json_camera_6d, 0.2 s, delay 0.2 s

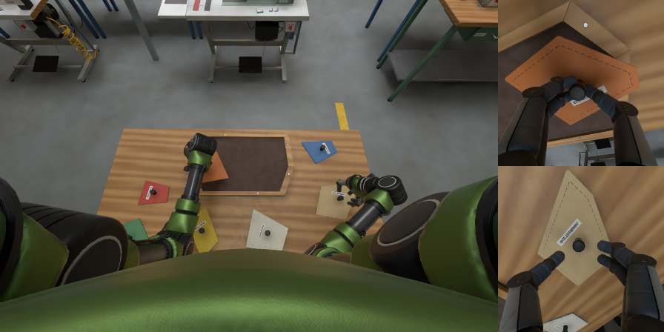R 422 129 872, 3 44 90, 62 69 -36, 48, tips 0 -33 145, 12 32 146, -12 32 146. L -214 -2 918, 4 43 90, -90 -38 22, 7, tips 0 11 145, 12 -14 146, -12 -12 146. Base. Head 0 66. Camera 1781, 0 -41 -91
{"right": {"position": [0.422, 0.129, 0.872], "rotation": [0.784, -0.567, 0.252, 0.620, 0.694, -0.365], "gripper": 0.048, "thumb": [0.000, -0.033, 0.145], "index": [0.012, 0.032, 0.146], "middle": [-0.012, 0.032, 0.146]}, "left": {"position": [-0.214, -0.002, 0.918], "rotation": [-0.437, 0.819, -0.372, -0.898, -0.379, 0.222], "gripper": 0.007, "thumb": [0.000, 0.011, 0.145], "index": [0.012, -0.014, 0.146], "middle": [-0.012, -0.012, 0.146]}, "base": [0.000, 0.000, 0.000], "head": [0.001, 1.151]}

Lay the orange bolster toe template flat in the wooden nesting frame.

{"right": {"position": [0.421, 0.129, 0.872], "rotation": [0.784, -0.568, 0.252, 0.620, 0.694, -0.365], "gripper": 0.048, "thumb": [0.000, -0.033, 0.145], "index": [0.012, 0.032, 0.146], "middle": [-0.012, 0.032, 0.146]}, "left": {"position": [-0.199, 0.032, 0.939], "rotation": [-0.608, 0.732, -0.309, -0.791, -0.519, 0.325], "gripper": 0.000, "thumb": [0.000, 0.003, 0.141], "index": [0.012, -0.006, 0.143], "middle": [-0.012, -0.006, 0.144]}, "base": [0.000, 0.000, 0.000], "head": [0.004, 1.152]}
